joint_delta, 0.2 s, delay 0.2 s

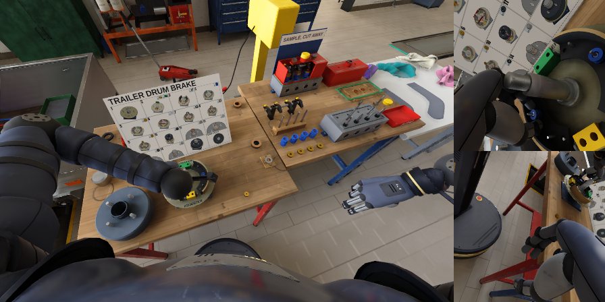R joints 76 97 -100 115 121 -67 -97, 290 -379 986, 0 0 -100, -18 98 0, 36, tips 15 21 124, 24 72 126, 6 72 125, -10 40 66, -21 39 59. L joints 73 41 -116 136 33 -111 117, 346 221 940, -13 32 -94, -93 -38 0, 8, tips 15 -30 125, 16 -63 126, 7 -44 67, -10 -41 61, -21 -40 54. Torso joints 801. Base. Head 4 56. Camera 121 5 1500, 56 4 -83, 7 -100 0

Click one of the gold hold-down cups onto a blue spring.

R500500500500500500500501t499500500i500500500m500500500r500500499l499500500 L502501502502503498499501t500501500i500499500r500500500l500500500 B500500500
